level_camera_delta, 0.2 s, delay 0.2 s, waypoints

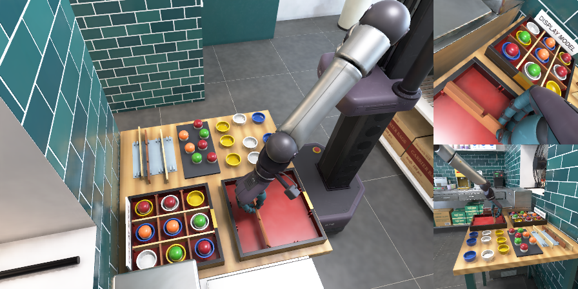R 113 773 406, 26 96 4, -91 26 -31, 0, tips 15 39 124, 21 55 125, 4 54 125, -12 52 121, -27 52 109. Base. Camera 831, 0 77 64, 100 0 0

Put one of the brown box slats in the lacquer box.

R506503502494500529501t499513496i499492497m500498499r501499499l500500500 B500500500
